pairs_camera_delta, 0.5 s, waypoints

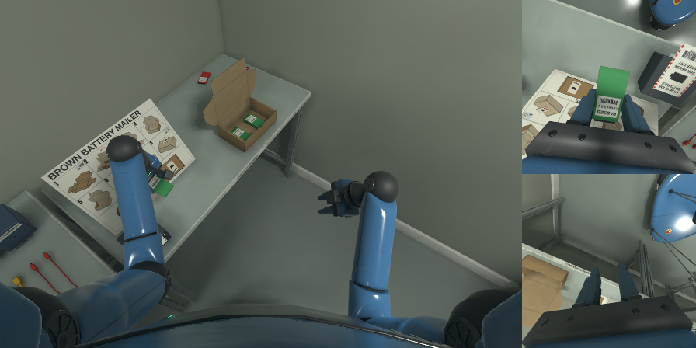R 192 93 771, -36 28 89, 0 95 -30, 31. L -347 28 829, -5 39 92, -47 80 -37, 47. Base. Head 0 57. Camera 896, 0 -54 -84

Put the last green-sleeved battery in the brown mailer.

R: position x=-1 y=-1 z=+1 rotation rx=-0.1 ry=+0.0 rz=+0.0 | L: position x=-1 y=-1 z=+1 rotation rx=-0.1 ry=+0.0 rz=+0.0 grip=-9 | base forward=+99 left=-107 turn_left=+10.8 | head pan=+0.1 tilt=+0.0
